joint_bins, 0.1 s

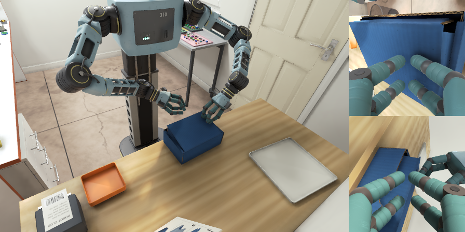R joints 64 38 -126 124 -41 -48 101, 342 34 908, 56 72 -40, 23 34 91, 3, tips 19 -10 131, 19 10 131, -19 13 132, -19 -11 131. L joints 57 53 -81 98 103 -50 -59, 453 103 905, 0 -64 -77, -4 77 -64, 5, tips 19 12 131, 19 -10 131, -19 -10 131, -19 10 131. Torso joints 773. Base. Camera 951 -404 1513, -63 41 -66, 50 86 5

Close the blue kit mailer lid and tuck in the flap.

144 143 122 136 150 148 107 8 128 128 128 128 128 128 128 128 128 128 128 128 127 127 127 127 128 129 127 19 128 127 128 128 128 128 128 128 128 128 128 128 128 128 128 128
